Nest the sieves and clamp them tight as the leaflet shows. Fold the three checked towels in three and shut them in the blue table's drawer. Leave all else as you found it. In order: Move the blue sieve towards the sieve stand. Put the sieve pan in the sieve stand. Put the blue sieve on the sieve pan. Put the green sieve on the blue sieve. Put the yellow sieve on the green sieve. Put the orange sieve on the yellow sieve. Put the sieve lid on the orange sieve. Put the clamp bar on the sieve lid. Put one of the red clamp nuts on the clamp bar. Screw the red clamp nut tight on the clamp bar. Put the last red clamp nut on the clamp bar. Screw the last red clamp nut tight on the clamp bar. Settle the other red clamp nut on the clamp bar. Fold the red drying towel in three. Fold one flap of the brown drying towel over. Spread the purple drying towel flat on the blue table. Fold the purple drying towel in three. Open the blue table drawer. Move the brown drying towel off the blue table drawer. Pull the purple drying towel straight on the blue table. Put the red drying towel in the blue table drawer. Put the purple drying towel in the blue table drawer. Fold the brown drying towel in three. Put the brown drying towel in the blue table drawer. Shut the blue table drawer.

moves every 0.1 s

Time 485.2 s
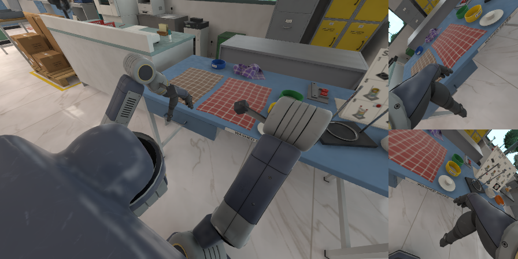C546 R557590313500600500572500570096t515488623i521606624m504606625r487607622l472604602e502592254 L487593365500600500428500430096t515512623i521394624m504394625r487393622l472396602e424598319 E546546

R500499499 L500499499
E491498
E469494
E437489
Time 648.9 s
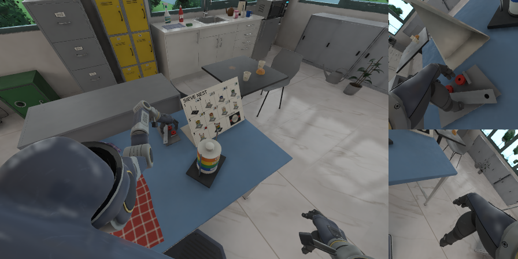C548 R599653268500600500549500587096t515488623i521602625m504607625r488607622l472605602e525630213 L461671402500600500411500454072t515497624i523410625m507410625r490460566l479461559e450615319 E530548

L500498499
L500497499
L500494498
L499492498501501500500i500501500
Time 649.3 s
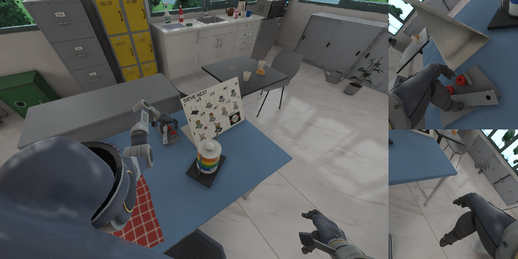C548 R599653268500600500549500587096t515488623i521602625m504607625r488607622l472605602e525630213 L461669402500600500411500454072t515497624i523410625m507410625r490460566l479461559e450615318 E530548

L497492498501503499500t500495500i500503500m500503500
L496493497502506498500t500497500i500504500
L494494497503509497500t500495500i500504500m500505500
L493496496504511496500i500502500m500502500
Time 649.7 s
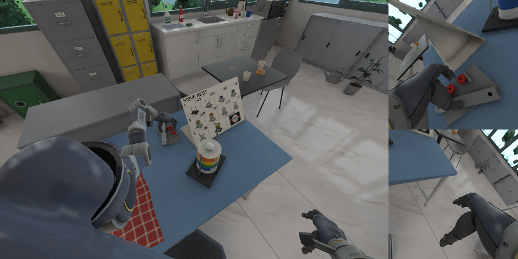C548 R599653268500600500549500587096t515488623i521602625m504607625r488607622l472605602e525630213 L459667402504600503407505464063t515492624i523415625m506414625r490460566l479461559e449614319 E530548

L491497496504513495500t500490500i500505500m500505500r500500498l500500499
L490498496505514495500t500496500i500505500m500505500r500500501l500500501
L491498496504513495500t500496500i500505500m500505500r500500501l500500501
L492499496503511496500t500497500i500505500m500505500
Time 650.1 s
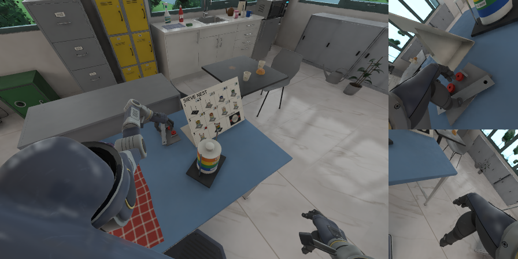C548 R599653268500600500549500587096t515488623i521602625m504607625r488607622l472605602e525630213 L455667400512599508402514483051t515486625i523420625m506420625r490460566l479461560e444608323 E530548

L494498497503508497500i500505500m500505500
L496499497502505498500t500496500m500504500
Lt500496500l500500499
Lt500489498i500505499m500505499r500500497l500500498
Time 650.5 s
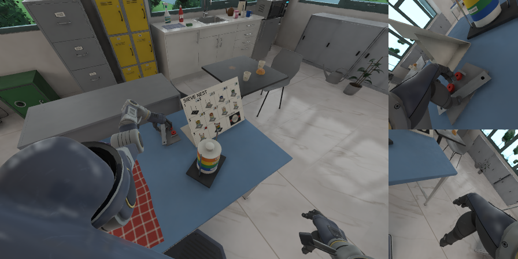C548 R599653268500600500549500587096t515488623i521602625m504607625r488607622l472605602e525630213 L454667400515598509402516490042t515481624i523425625m506424625r490460566l479461560e442604326 E530548

Lt500498500i500502500m500502500r499500500l500500499
Lt500502500i500499500m500499500r500500501l500500501
hold
L500499498500499500500
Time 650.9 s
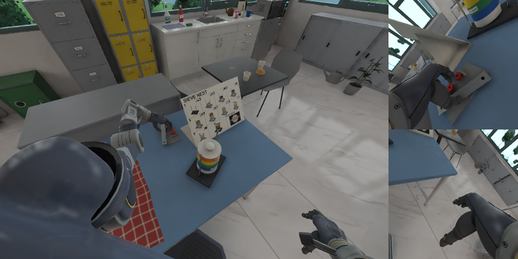C548 R599653268500600500549500587096t515488623i521602625m504607625r488607622l472605602e525630213 L454667400515598509402516490041t515481624i523425625m506425625r490460566l478461560e442604326 E530548

L498500497501498499500
L496501496501497497500t500501500
L494502495501496496500
L494503496501495496500
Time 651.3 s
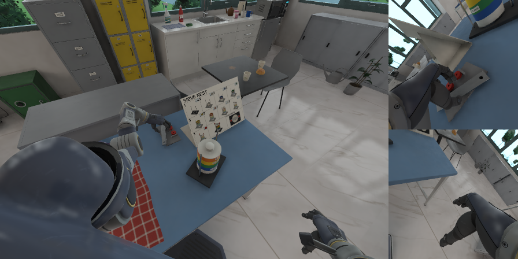C548 R599653268500600500549500587096t515488623i521602625m504607625r488607622l472605602e525630213 L452668399519598511403521485042t515482624i523425625m506424625r490460566l478461560e441607324 E530548

L494504496502496496500t500499500
L497505497501497497500t500495500i500502500m500502500r500500499l501500499
L499506498t500499500i500501500m500501500r499500500
L501506499501499500500t500497500i500502500m500502500r500500499l500500499
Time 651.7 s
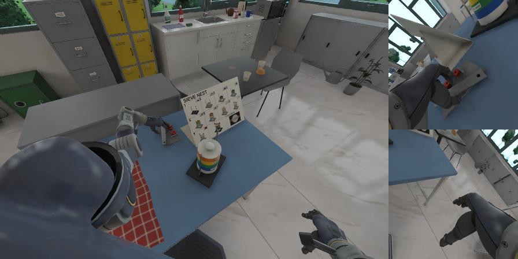C548 R599653268500600500549500587096t515488623i521602625m504607625r488607622l472605602e525630213 L451670398522597513405524482038t515479624i523426625m506426625r490460566l479461559e440608323 E530548

L502506499t500502500i500500501m500501500r500500501l500500501
L502506499500500500500r500500501
L501504500
L501502500i500500499m500499500
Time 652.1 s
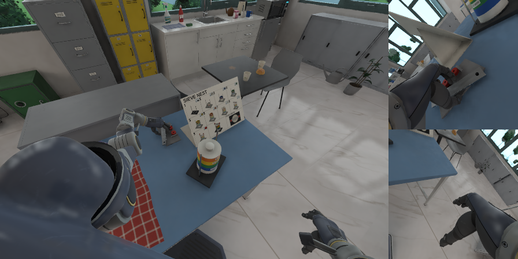C548 R599653268500600500549500587096t515488623i521602625m504607625r488607622l472605602e525631213 L451673399522597513405524481039t516480624i523426626m506427625r490460567l479461560e440606324 E530548

L501502499r500500499l500500499
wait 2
Li500499500
Lt499496500i500501500m500502500
Lt500491499i500504500m500504499r500500497l501500497
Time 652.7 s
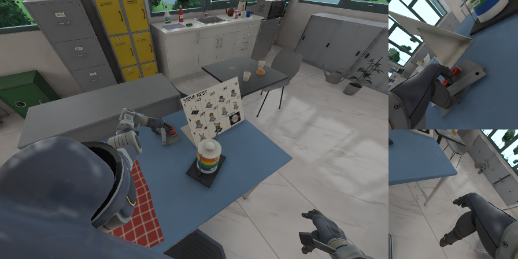C548 R599653268500600500549500587096t515488623i521602625m504607625r488607622l472605602e525631214 L451673399522597514405524481039t516480624i523426625m506426625r490460566l479461559e440605325 E530548

Lt500488498i500506500m500506499
Lt501488497i500506499m500506498r500500497
Lt499506501i500499500m500499501r500500502l500500502
Lt499507502i500499500r500500503l500500503
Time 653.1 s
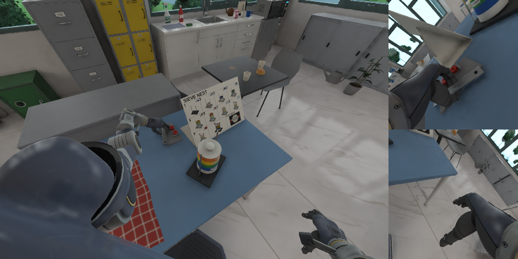C548 R599653268500600500549500587096t515488623i521602625m504607625r488607622l472605602e525631213 L452674399522597513405524481024t516470623i524430625m506432624r490460563l479461557e440605324 E530548

Lt500501501i500501500m500499501l500500502
Lt501494499i500503500m500503499r500499498l500499498
Lt501492499i500504500m500504499r500500497l501500497
Lt500496500r500500497l501500497
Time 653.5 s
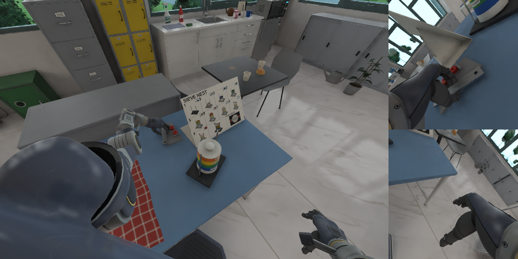C548 R599653268500600500549500587096t515488623i521602625m504607625r488607622l472605602e525631213 L452674399522597513405524481024t516471623i524432625m506432624r490460563l479460557e440606324 E530548

Lt500497500m500502500r500500497l500500498
Lt500496499i500503499m500502500r500499498
Lt500495499i500504500m500502500l500499499
hold
Lm500502500
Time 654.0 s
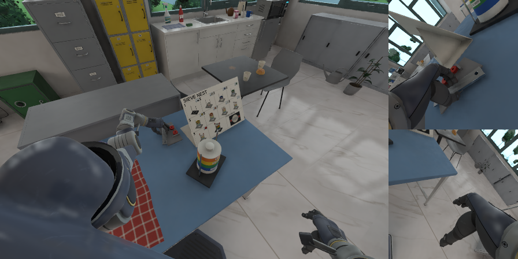C548 R599653268500600500549500587096t515488623i521602625m504607625r488607622l472605602e525631213 L451673399522597514405524481022t515470624i524433625m506434624r490459561l479460555e440606324 E530548

Lt500494499i499504499m500502500
hold
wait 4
Lt500497500i500502500
L501499499t500501500i500499500m500501500
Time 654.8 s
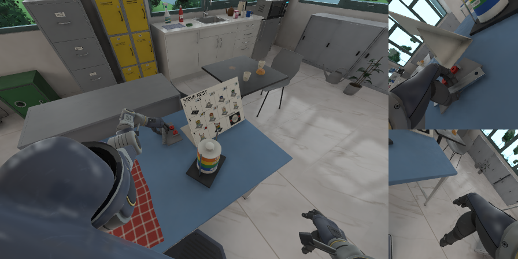C548 R599653268500600500549500587096t515488623i521602625m504607625r488607622l472605602e525631213 L451673399522597514405525481022t515470624i524434625m506434625r490459561l479460555e440605324 E530548

Lt500501500i500498500m500498500
L501498498t500503500i500497500m500497500
Lt500500499i500499500m500499500
L501497499t500501500i500499500m500499500
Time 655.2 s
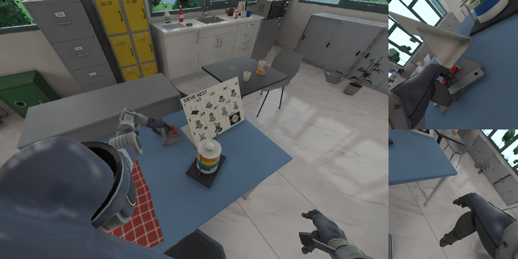C548 R599653268500600500549500587096t515488623i521602625m504607625r488607622l472605602e525631213 L452673399522597513405524481026t515472624i524431625m506432625r490459561l479460555e440606324 E530548

L501495500499500502500t500507500i500495500m500494500r500500502l500500502
L501495500497500504500r500501503l500501503
L502494500496499507500t500507500r500501503
L504493501495499509500l500501502
